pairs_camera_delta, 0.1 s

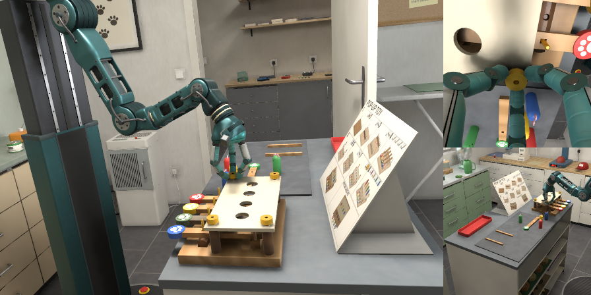R 30 71 1011, 10 95 28, -81 -9 58, 22, tips 0 -21 153, 16 9 152, -16 9 152. Base. Camera 466, -10 -96 -28

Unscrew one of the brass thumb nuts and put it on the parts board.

position x=+1 y=+0 z=+1 rotation rx=+2.5 ry=+24.4 rz=+7.1 grip=+3 thumb thumb_x=+0 thumb_y=-3 thumb_z=+0 index index_x=+0 index_y=+1 index_z=+0 middle middle_x=+0 middle_y=+1 middle_z=+0 | base forward=+0 left=+0 turn_left=+0.0
